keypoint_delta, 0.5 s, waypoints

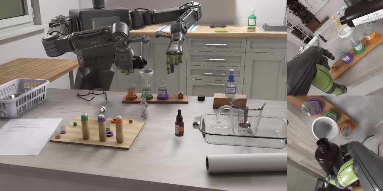R -63 348 1490, 16 28 95, -10 96 -26, 48, tips 16 16 124, 22 79 125, 4 80 126, -13 76 122, -28 72 109. L 114 398 1506, -4 98 -20, 24 21 95, 54, tips 15 0 125, 15 -94 126, 6 -43 74, -10 -40 66, -21 -39 60. Base. Camera 512, -1 32 95, 100 3 0

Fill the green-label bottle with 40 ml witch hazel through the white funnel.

R498498502499524494506496497t505552479i498470492m500481495r501493499l500500500 L500500500499499496501501504t500500500i500500500m500500500r500500500l500500500 B500500500
